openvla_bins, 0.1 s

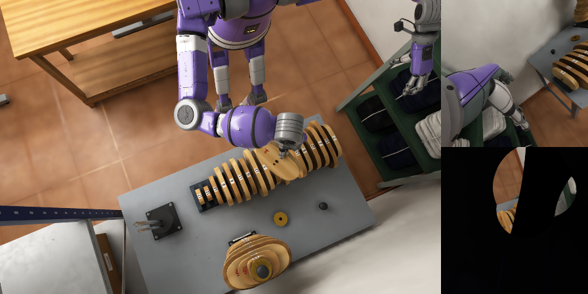R 210 19 910, -8 67 74, 62 -55 56, 5, tips 15 33 124, 17 60 125, 6 45 63, -10 42 56. L 611 -237 945, 0 23 97, -28 -93 23, 96, tips 15 12 123, 21 -106 124, 4 -106 125, -13 -107 122. Base. Camera 1187, 0 -23 -97

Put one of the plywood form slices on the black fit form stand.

119 130 122 119 121 120 0 128 128 128 128 128 128 128 128 128 128 128 128 128 128 128 128 128 128 255 128 128 128 128 128 128 128 128 128 128 128 128 128 128 128
